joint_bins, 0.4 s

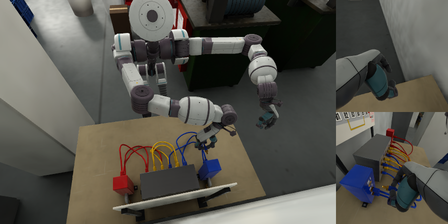R joints 127 -7 -97 69 -102 113 -4, 776 204 170, 34 8 -94, -12 -98 -13, 2, tips 24 41 133, 27 70 135, 9 56 79. L joints 148 80 -113 103 -108 78 -51, 735 573 219, 48 -37 -80, 0 -91 42, 16, tips 24 -33 133, 25 -84 135, 9 -54 93. Torso joints 390. Base. Camera 1072 -99 1069, -54 13 -83, 19 98 3

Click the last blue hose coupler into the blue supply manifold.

127 126 127 122 127 127 123 0 128 128 128 128 128 128 128 128 128 128 128 128 128 128 128 128 35 128 128 128 128 128 128 128 128 128 128 128 128 128
